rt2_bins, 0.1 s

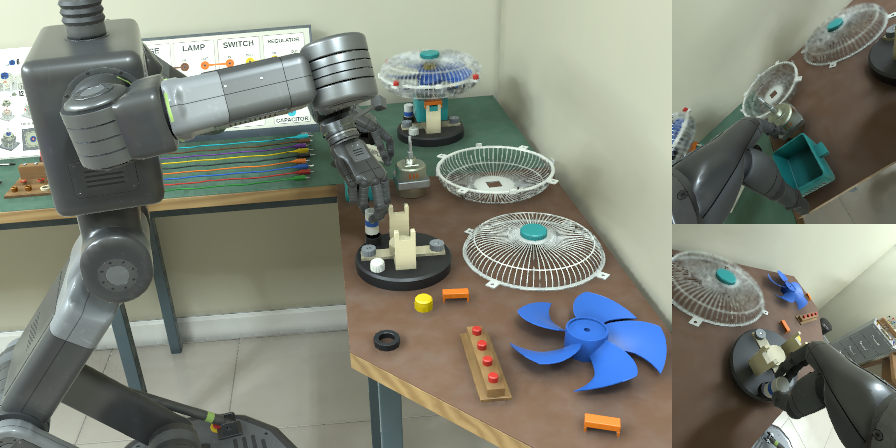R 431 -74 88, 0 0 -100, 29 -96 0, 17, tips 14 29 124, 24 61 126, 6 62 125, -10 43 56, -22 41 51. L 489 186 80, 0 0 -100, -96 27 0, 96, tips 16 11 123, 24 -104 125, 7 -105 125, -10 -40 66, -21 -39 60. Camera 110 -1194 688, 19 86 -47, 96 -26 -7

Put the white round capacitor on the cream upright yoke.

0 128 127 128 128 128 128 249 128 128 128 128 128 128 128 128 128 128 128 128 128 128 128 128 128 128 128 128 128 0 128 128 128 128 128 128 128 128 128 128 128 128 128 128 128
